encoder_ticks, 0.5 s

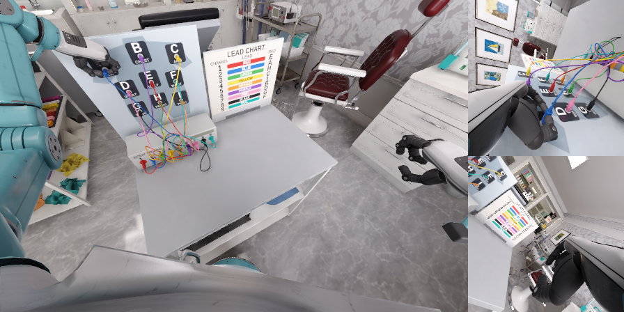R joints -4 26 37 141 56 -68 -16, 417 -357 286, 59 3 -81, 77 27 58, 13, tips 18 27 107, 18 67 107, 7 43 74. L joints 65 43 1 69 55 -94 -73, 590 505 359, 40 30 -86, -59 81 0, 2, tips 19 -33 107, 19 -57 108, 6 -43 66. Torso joints 349. Base. Head 9 52. Camera 128 11 598, 61 9 -79, 15 -99 0
1998,2345,2468,3657,2683,1272,1870,13,18,27,107,18,67,107,7,43,74,2793,2541,2059,2832,2671,977,1220,2,19,-33,107,19,-57,108,6,-43,66,349,0,0,2048,2146,2640

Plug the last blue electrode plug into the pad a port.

2001,2346,2462,3657,2677,1271,1873,13,18,28,106,18,67,107,7,43,74,2838,2537,2040,2750,2660,1001,1175,0,20,-51,96,23,-40,97,6,-44,63,349,0,0,2048,2146,2640
